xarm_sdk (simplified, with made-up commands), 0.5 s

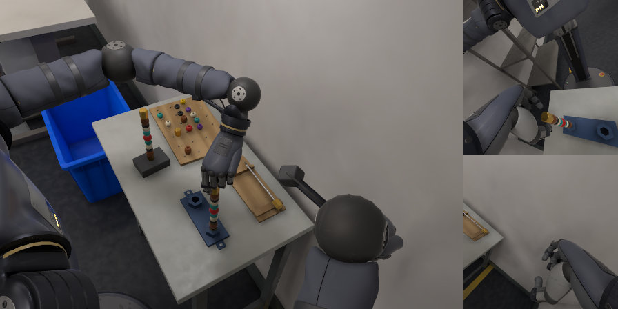R 478 -391 385, 0 0 -100, 100 0 0, 21, tips 16 22 106, 17 73 107, 6 44 74, -10 40 66, -22 39 59. L 459 -66 239, 2 1 -100, 89 45 3, 22, tips 17 -20 124, 15 -73 125, 6 -42 70, -10 -41 62, -22 -40 55. Base. Camera 143 -465 895, 45 50 -74, 78 -62 6
right.set_servo_cartesian([478.1, -391.1, 384.8, 180.0, -0.2, 90.0])
right.set_gripper_position(189)
right.move_thumb(16.3, 21.8, 106.3)
right.move_index(16.6, 72.6, 107.5)
right.move_middle(6.4, 43.7, 73.8)
right.move_ring(-10.0, 40.2, 65.9)
right.move_little(-21.5, 39.2, 59.3)
left.set_servo_cartesian([458.8, -65.8, 239.1, 178.5, 0.1, 116.8])
left.set_gripper_position(198)
left.move_thumb(16.7, -20.4, 124.3)
left.move_index(15.1, -73.1, 125.4)
left.move_middle(6.4, -42.5, 70.3)
left.move_ring(-10.2, -41.0, 61.8)
left.move_little(-21.8, -39.8, 54.9)
base.move(0.0, 0.0, 0.0)

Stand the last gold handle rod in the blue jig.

right.set_servo_cartesian([477.9, -391.2, 385.0, 180.0, -0.1, 90.0])
right.set_gripper_position(187)
right.move_thumb(16.5, 22.5, 106.0)
right.move_index(17.2, 72.7, 107.4)
right.move_middle(6.5, 43.6, 73.3)
right.move_ring(-10.1, 40.3, 65.4)
right.move_little(-20.8, 38.6, 59.5)
left.set_servo_cartesian([459.0, -66.0, 254.1, 178.5, 0.1, 116.8])
left.set_gripper_position(200)
left.move_thumb(15.2, -20.4, 124.1)
left.move_index(15.2, -72.8, 125.8)
left.move_middle(6.4, -43.5, 73.9)
left.move_ring(-10.1, -40.0, 65.8)
left.move_little(-20.9, -39.4, 59.1)
